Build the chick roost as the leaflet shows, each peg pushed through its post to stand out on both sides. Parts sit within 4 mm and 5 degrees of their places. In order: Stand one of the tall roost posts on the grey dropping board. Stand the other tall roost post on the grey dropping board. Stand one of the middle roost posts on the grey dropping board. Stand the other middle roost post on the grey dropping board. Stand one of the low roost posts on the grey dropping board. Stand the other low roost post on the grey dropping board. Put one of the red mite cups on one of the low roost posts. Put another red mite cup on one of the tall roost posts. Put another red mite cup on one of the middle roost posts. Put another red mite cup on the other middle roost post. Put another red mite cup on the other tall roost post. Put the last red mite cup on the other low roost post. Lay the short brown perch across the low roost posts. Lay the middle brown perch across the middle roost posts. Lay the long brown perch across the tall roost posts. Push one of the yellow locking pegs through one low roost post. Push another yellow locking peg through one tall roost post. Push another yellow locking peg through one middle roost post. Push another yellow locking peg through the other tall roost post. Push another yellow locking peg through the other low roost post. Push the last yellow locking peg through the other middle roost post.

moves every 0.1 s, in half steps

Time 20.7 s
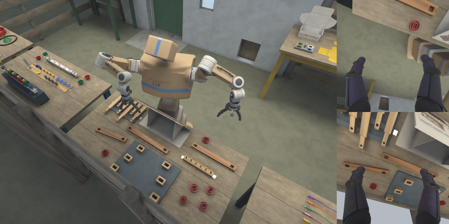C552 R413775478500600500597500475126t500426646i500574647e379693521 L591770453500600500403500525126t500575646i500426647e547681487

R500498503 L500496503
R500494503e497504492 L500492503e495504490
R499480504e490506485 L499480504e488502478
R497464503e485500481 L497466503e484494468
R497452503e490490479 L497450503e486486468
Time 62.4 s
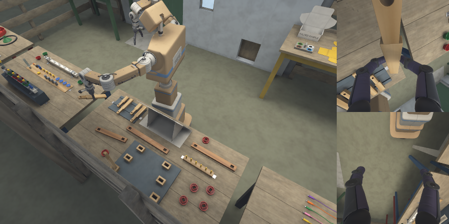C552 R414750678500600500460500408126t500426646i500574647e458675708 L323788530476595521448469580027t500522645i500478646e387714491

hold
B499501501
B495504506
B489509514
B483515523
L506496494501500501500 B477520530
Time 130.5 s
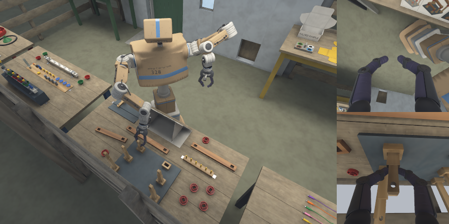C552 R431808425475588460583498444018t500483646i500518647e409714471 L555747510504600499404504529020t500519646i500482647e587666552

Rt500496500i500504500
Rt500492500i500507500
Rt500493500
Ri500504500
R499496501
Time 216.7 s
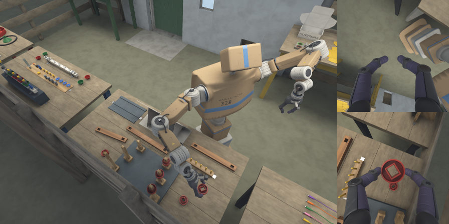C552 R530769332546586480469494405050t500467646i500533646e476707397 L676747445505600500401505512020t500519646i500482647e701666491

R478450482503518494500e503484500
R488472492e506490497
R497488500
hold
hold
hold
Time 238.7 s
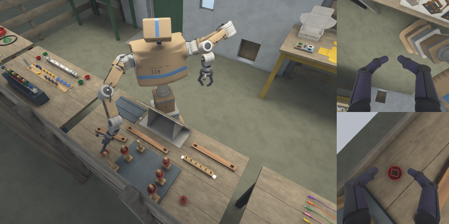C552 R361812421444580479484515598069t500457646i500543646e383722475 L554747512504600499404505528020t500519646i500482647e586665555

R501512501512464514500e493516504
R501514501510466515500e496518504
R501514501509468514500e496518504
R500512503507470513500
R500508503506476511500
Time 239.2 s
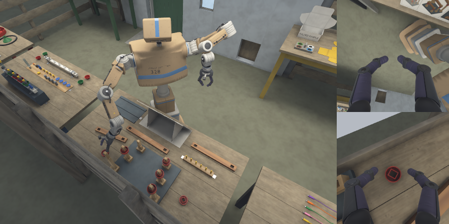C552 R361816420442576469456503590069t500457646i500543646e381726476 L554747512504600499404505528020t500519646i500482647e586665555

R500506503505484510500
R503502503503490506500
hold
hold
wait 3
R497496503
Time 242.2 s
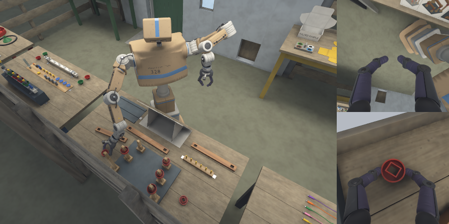C552 R361832421442575467451500587051t500467646i500534646e388738477 L554747512504600499404505528020t500519646i500482647e586665555

R500490503t500512497i500482496
R500482503
R499472501
R499466501
R500456503
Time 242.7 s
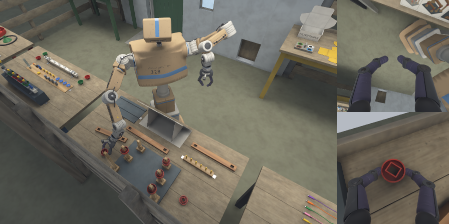C552 R361828420442575467451500587050t500467646i500534646e385734476 L554747512504600499404505528020t500519646i500482647e586665555

R502454504
R500468503
hold
hold
hold
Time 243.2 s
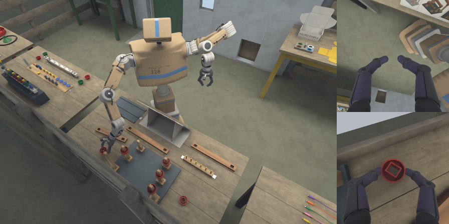C552 R361822420442575467451500587050t500467646i500534646e383730476 L554747512504600499404505528020t500519646i500482647e586665555

R508474494500490500500
R515450484500480500500
R521424478501472499500e461452507
R521406475504464498500e445448517
R522392477506462497500e441438521
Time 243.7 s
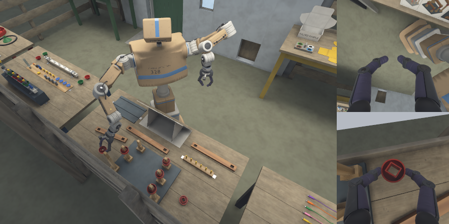C552 R365806415451576457433499574050t500467646i500534646e374720478 L554747512504600499404505528020t500519646i500482647e586665555

R521390481504462496500e447434524
R521388484504462496500
R519386485504464496500
R521384484504464496500
R522384482504464496500
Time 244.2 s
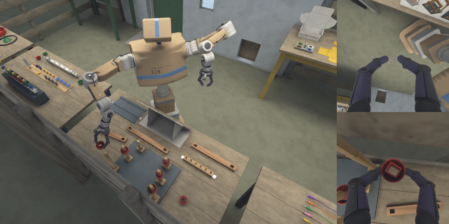C552 R371777409471579446412500548050t500467646i500534646e361705486 L554747512504600499404505528020t500519646i500482647e586666555

R526386478503464497500
R530394471500464497500
R540406458496462499500
R548418444493462502500
R558446428487466505500
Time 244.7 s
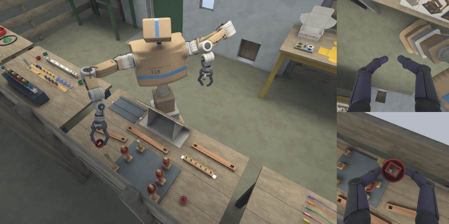C552 R381754398490578438401501517050t500467646i500534646e361696489 L554747512504600499404505528020t500519646i500482647e586666555

R557476422486472506500
R537508450489484506500
R515530481
R500530503497500500500
R499520507
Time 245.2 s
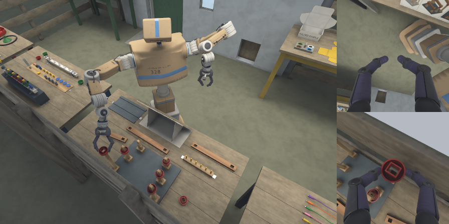C552 R387758388494574433400499507050t500467646i500534646e367698484 L554747512504600499404505528020t500519646i500482647e586665555

R500508506
hold
hold
hold
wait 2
R500498503
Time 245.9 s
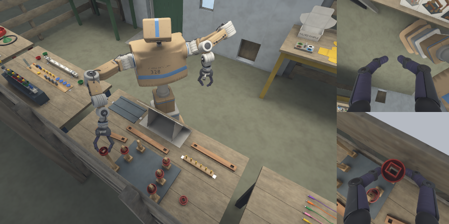C552 R387759388494574433400499507050t500467646i500534646e366699484 L554747512504600499404505528020t500519646i500482647e586665555

R500504503
R502508504
R502508504
R502508504
R502508504
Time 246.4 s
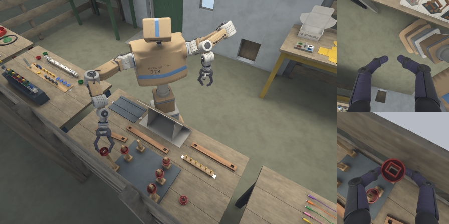C552 R387761388494574433400499507050t500467646i500534646e366700484 L554747512504600499404505528020t500519646i500482647e586666555

R502508504
R500508503
R500508503
R502508504e507498496
R502508504
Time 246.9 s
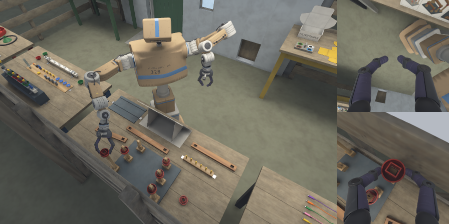C552 R387764388494574433400499508050t500467646i500534646e366701484 L554747512504600499404505528020t500519646i500482647e586665555

R502506504
R502508504
R502508504
R502508504
R502508504
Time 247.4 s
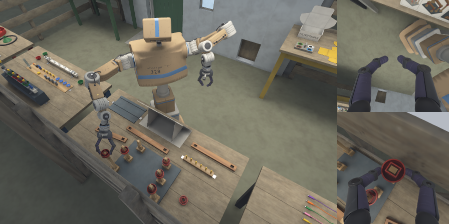C552 R387767389494574433400499507050t500467646i500534646e366702483 L554747512504600499404505528020t500519646i500482647e586665554

R502508504
R500508503
R500508503
R503508503
R503508503
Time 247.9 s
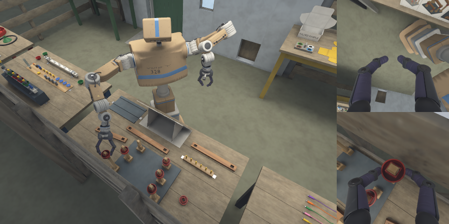C552 R387770388494574433400499507050t500467646i500534646e366703483 L554747512504600499404505528020t500519646i500482647e586665554

R502508504
R502508504
R502508504
R500506503
R500506503
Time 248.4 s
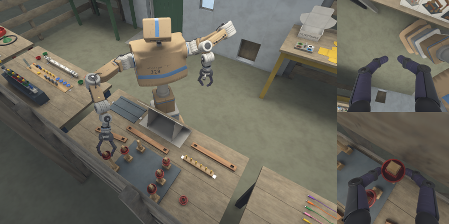C552 R387773388494574433400499507050t500467646i500534646e366705483 L554747512504600499404505528020t500519646i500482647e586665554

R502508504
R502508504
R502508504
R500508503
R500508503
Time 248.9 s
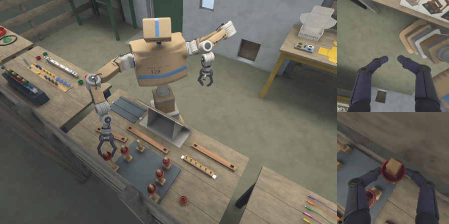C552 R387776388494574433400499507050t500467646i500534646e366706482 L554747512504600499404505528020t500519646i500482647e586665554

R502508504
R502508504
R502508504
R500506503
hold
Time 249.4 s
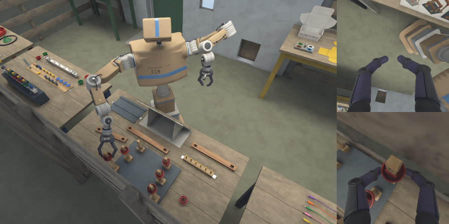C552 R387779388495574433400499507050t500468646i500534646e367708482 L554747512504600499404505528020t500519646i500482647e586665554

R500496503
hold
hold
hold
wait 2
Rt500508499i500487498
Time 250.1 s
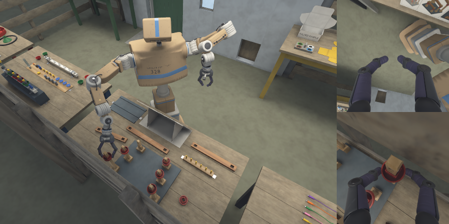C552 R387779388495574433400499507051t500467646i500534646e367707482 L554747512504600499404505528020t500519646i500482647e586665554

Rt500502500i500496500
Rt500499500i500501500
Rt500497500i500503500
Rt500494500i500505500
Rt500491500i500508500
Rt500493500i500506500
Ri500503500
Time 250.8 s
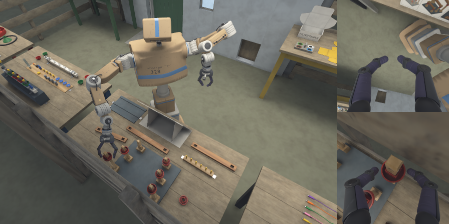C552 R387779388494574433400499507068t500458646i500542646e367708482 L554747512504600499404505528020t500519646i500482647e586665554

R502492504t500499500
R502482507
R502468513
R502452518
R505444527
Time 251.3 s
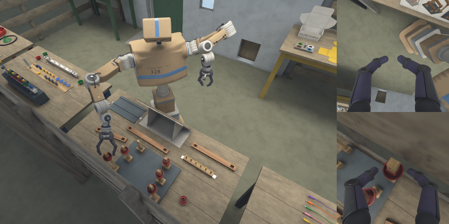C552 R387772391495574433400499507068t500457646i500542646e365705484 L554747512504600499404505528020t500519646i500482647e586665554

R511446544496502502500
R520458560489506506500t500499500i500501500
R532478580482512510500
R539494587479514513500
R537500577482512510500
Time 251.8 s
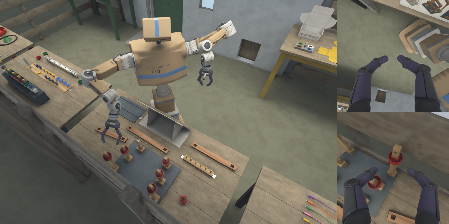C552 R393766407484564425401494515070t500456646i500543646e360702488 L554747512504600499404505528020t500519646i500482647e586665554

R527500550487508507500
R515498528493506504500
hold
hold
hold
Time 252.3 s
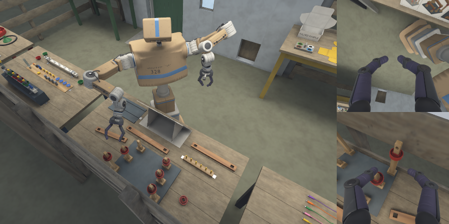C552 R396766412480560423402492519070t500456646i500543646e364701485 L554747512504600499404505528020t500519646i500482647e586665554

B501500501
B505503504
R501498501 B512508511
B521513518
B529517525
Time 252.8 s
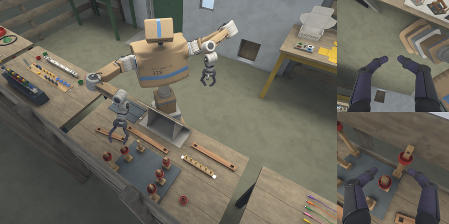C552 R406766405483560422401492515070t500456646i500543646e371701478 L561747511505600499403505524020t500519646i500482647e590665554

B535521530
B539525535
B542527537
B540525536
B539524535
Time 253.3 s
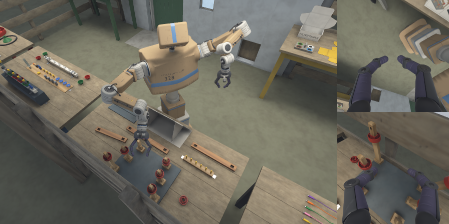C552 R446766382493560421400492503070t500456646i500543646e399701452 L586747506504600500401504512020t500519646i500482647e609665554

B536523532
B532520528
B524515521
R499496504 B516509514
B508504507
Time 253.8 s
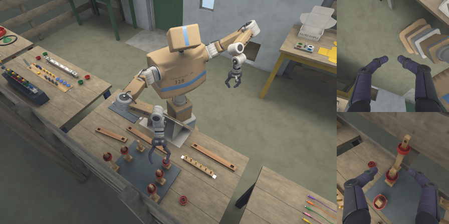C552 R472766371499560420400492495070t500456646i500543646e422701435 L603747506504600500400504504020t500519646i500482647e622665555

B505502505
B510503508
B519506514
B526509520
B532512525
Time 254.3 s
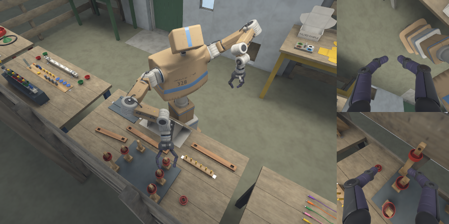C552 R486766363503560420401492490070t500456646i500543646e433701426 L610747504505600500400505500020t500519646i500482647e627665554

B538513530
B542514533
B542515533
B542515533
B540514531
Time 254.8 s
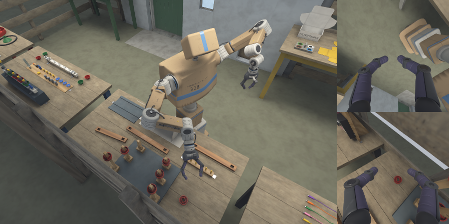C552 R524766348512560421403492479070t500456646i500543646e463701405 L631747502505600501401505488020t500519646i500482647e642665554

B536512529
B530510524
B523508518
B515505511
B507502505
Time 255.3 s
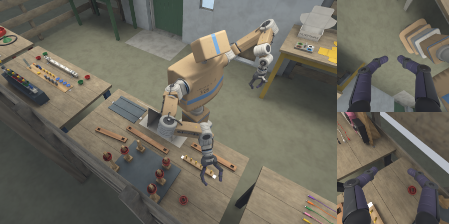C552 R547766341517560422404492473070t500456646i500543646e484701392 L643747502504600501402504481020t500519646i500482647e652665555

hold
hold
hold
hold
hold
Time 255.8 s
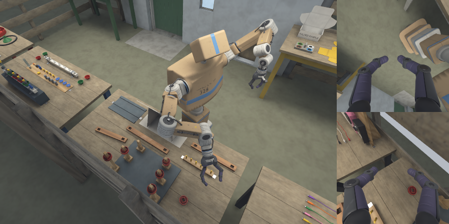C552 R547766341517560422404492472070t500456646i500543646e485701392 L643747502504600501402505481020t500519646i500482647e652665554

hold
hold
hold
R484516499506506500500
R467538497511512500500
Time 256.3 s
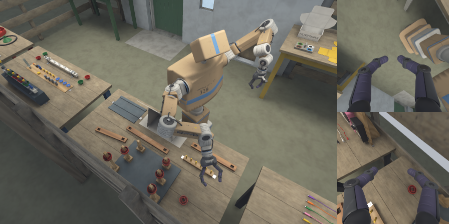C552 R545768341515562423403493475070t500456646i500543646e485702392 L643747502504600501402505481020t500519646i500482647e652665554

R450560491518518498500
R440572490521520498500
R435580490523522497500
R433580489523522497500
R435578488523524497500
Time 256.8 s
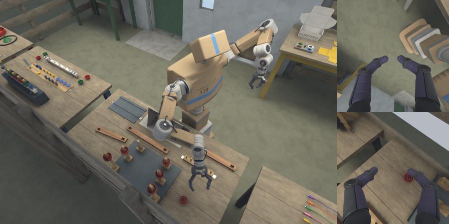C552 R529789338504576435400498493070t500456646i500543646e479709392 L643747502504600501402505481020t500519646i500482647e652665554

R436578489524522498500
R436578489524522498500
R436576489523522497500
R440572490521522498500
R446564490520518497500
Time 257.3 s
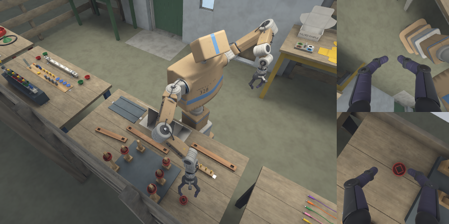C552 R513810335494587452401500513070t500456646i500543646e477717392 L643747502504600501402505481020t500519646i500482647e652665554

R457550493516514498500
R467536497510510498500
R483518500506506500500
hold
hold
hold
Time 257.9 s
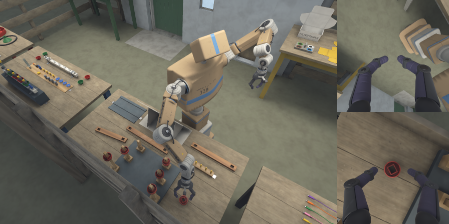C552 R507817334492591459402500519070t500456646i500543646e479720392 L643747502504600501402505481020t500519646i500482647e652665554

hold
hold
hold
R502496504
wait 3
R499516501
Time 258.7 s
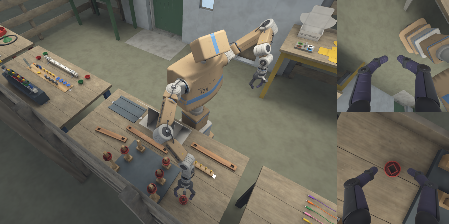C552 R507817334492591458402500519070t500456646i500543646e479720392 L643747502504600501402505481020t500519646i500482647e652665554

R499536501500502500500e524518498
R500546503e530524498
R501542501
R500532503
R499524504
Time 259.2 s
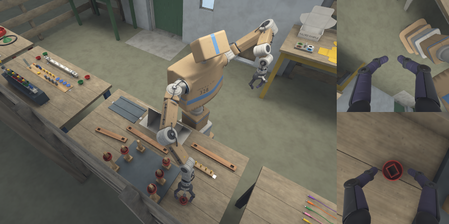C552 R507827333491591459402499520070t500456646i500543646e484726392 L643747502504600501402505481020t500519646i500482647e652665554

R499518504
R500516503
R500510503
R500504503
hold
